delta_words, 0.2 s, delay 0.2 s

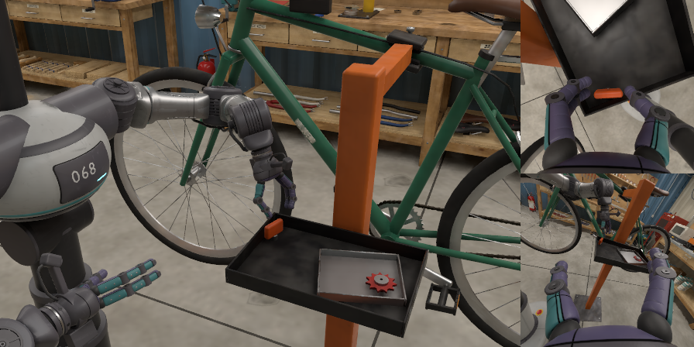R -171 398 503, 52 7 85, 79 -42 -45, 83, tips 0 -50 96, 8 49 97, -8 49 97. L 30 485 799, 29 91 -28, -79 6 -61, 36, tips 0 24 96, 8 -22 96, -8 -23 97. Camera 560, 0 46 89, 100 1 0

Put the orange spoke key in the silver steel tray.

R right 0 L up 1 near 1 tipaway 0 close 1t500500500i500499500m500500500
